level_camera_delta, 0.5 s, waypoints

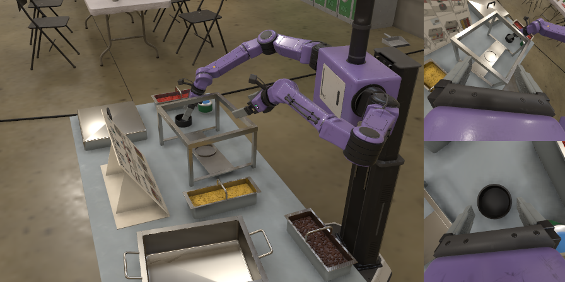R -142 1031 1943, -44 90 1, 1 0 100, 94. L 105 750 1457, -59 55 59, 59 -21 78, 94. Base. Camera 1092, -1 52 85, 100 2 0

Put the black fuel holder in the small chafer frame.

R485534500500501500500 L500500500500500500500 B500500500
